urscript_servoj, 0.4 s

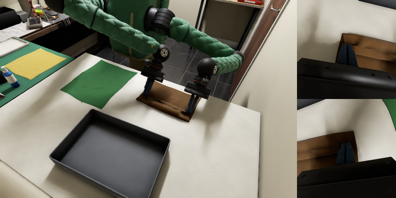R joints 114 -16 -106 106 68 -88 127, 544 364 825, 71 -4 -71, -5 -100 0, 2. L joints -39 64 51 133 65 -67 20, 556 597 825, 71 -3 -71, -4 -100 0, 2. Torso joints 444. Base. Camera 1094 620 1404, -64 -28 -72, -44 90 4
servoj([1.9845, -0.2727, -1.8481, 1.8447, 1.1948, -1.5377, 2.2149]) # right
rq_move(251) # right
servoj([-0.6846, 1.1123, 0.8981, 2.3170, 1.1399, -1.1727, 0.3483]) # left
rq_move(250) # left
set_torso([0.444])
set_base([0.000, 0.000, 0.0000])

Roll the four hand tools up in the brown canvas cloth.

servoj([1.9917, -0.2773, -1.8232, 1.8625, 1.2240, -1.5494, 2.1795]) # right
rq_move(209) # right
servoj([-0.7028, 1.0898, 0.9469, 2.3388, 1.1702, -1.2219, 0.2819]) # left
rq_move(208) # left
set_base([0.000, 0.000, -0.0003])
